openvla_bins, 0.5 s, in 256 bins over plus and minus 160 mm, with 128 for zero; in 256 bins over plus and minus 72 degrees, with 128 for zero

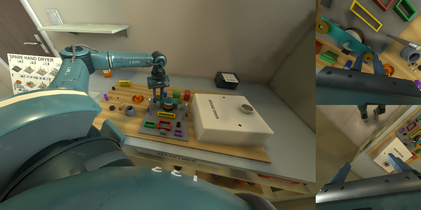R 347 -27 101, 0 73 68, -74 -46 49, 110. L 2 -50 615, 0 73 68, -98 14 -15, 28. Base. Head 42 43. Camera 484, 0 -73 -68

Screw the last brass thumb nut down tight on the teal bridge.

128 128 128 128 128 128 255 128 128 128 129 196 193 51 128 128 128 128 128
